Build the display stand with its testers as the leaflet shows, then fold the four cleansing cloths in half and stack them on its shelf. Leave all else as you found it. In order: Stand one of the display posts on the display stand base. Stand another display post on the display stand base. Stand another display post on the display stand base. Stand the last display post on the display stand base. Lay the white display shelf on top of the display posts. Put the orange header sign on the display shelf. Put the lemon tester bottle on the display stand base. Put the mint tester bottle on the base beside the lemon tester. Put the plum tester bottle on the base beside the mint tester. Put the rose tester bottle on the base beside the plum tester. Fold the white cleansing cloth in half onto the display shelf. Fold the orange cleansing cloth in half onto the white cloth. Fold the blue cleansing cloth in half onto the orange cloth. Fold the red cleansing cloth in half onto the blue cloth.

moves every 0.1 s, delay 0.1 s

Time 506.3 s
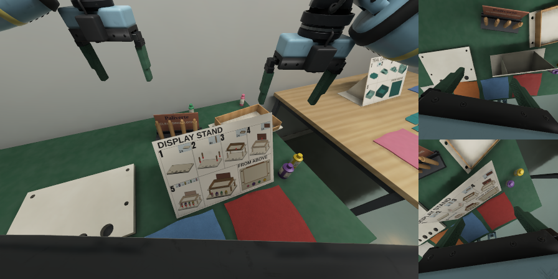C548 R547547323500600500600500498110e607526289 L450542339500600499600500500094e397516290

L492535527500498500500e501503502
L492536527500497500490e504512507
L493536528500497500500e506516509
L493534528501498500489
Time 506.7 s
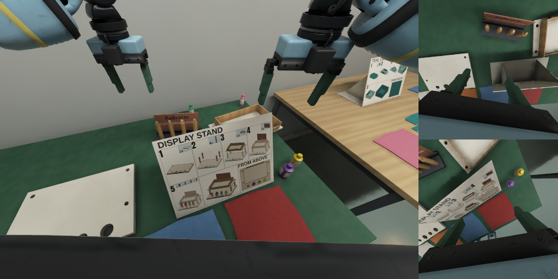C548 R547547323500600500600500498110e607526289 L446557349500600499600500504074e399519292

L493536527501498500500
L492536527501497500490
L493535527501497500500
L493536527500498500493
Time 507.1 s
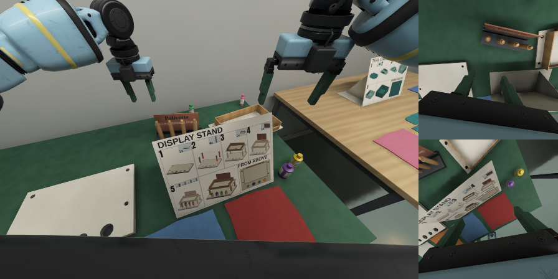C548 R547547323500600500600500498110e607526289 L443573362500600500600500507053e403527297

L493537525500498500500
L494539522
L496541518501499500500e514518508
L497540515
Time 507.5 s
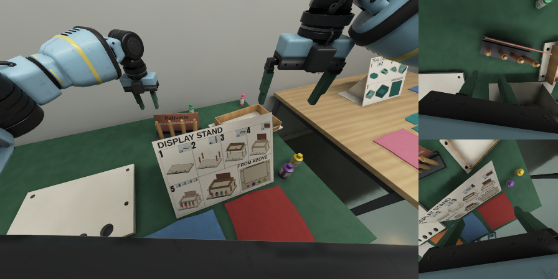C548 R547547323500600500600500498110e607526289 L440589371500600499600500510046e410536301

L498533511
L499525507
L499512504
hold
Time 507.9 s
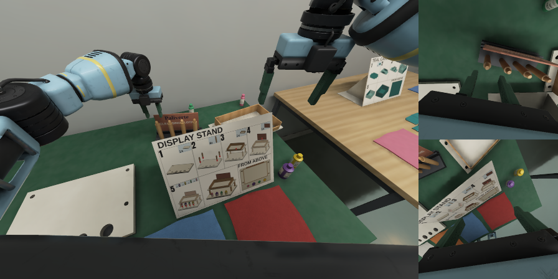C548 R547547323500600500600500498110e607526289 L439602375500600499599500510046e414542302

L500500500
hold
L500501500
L499506501
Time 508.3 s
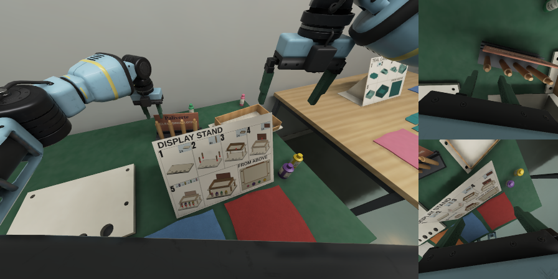C548 R547547323500600500600500498110e607526289 L439602376500600500599500510046e414542303

L499512502
L498519502
L498523502
L499527502
